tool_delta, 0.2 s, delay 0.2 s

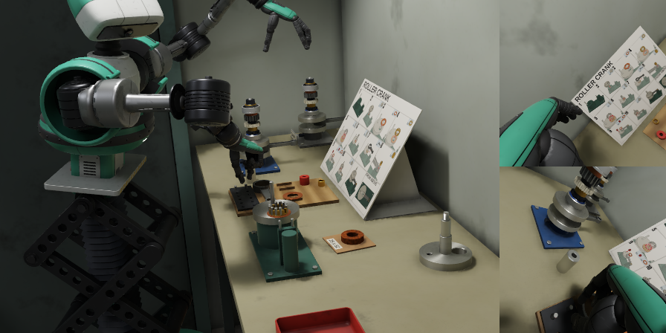R -62 609 1709, 1 100 2, 65 -2 76, 7, tips 15 31 124, 15 62 125, 7 44 74, -10 41 66, -22 39 59. L 83 276 1860, 0 100 -1, -99 0 11, 96, tips 15 12 123, 21 -106 124, 4 -106 125, -13 -107 122, -28 -104 102. Base. Camera 660, -3 32 95, 100 8 0

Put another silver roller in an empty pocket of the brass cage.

R505504507499500500501t500500500i500500500m500500500r500500500l500500500 L500500500 B500500500
